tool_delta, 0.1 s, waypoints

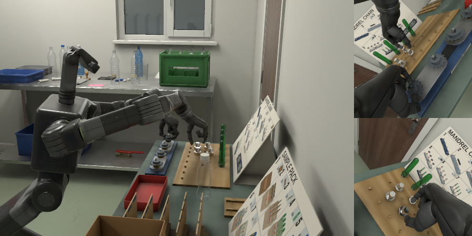R 98 551 1563, 0 100 -1, 98 0 21, 24, tips 15 20 124, 15 73 125, 6 44 74, -10 40 66, -21 39 60. L -35 583 1681, 0 100 0, -87 0 50, 15, tips 17 -26 107, 18 -66 108, 7 -45 63, -10 -43 56, -22 -41 51. Base. Camera 1475, 0 27 96, 100 -1 0

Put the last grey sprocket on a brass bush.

R499500501500500500501t500499500i501501500m500500501r500500501l500500500 L500500480500500500505t500503500i500496500m500500500r500500500l500500501 B500500500
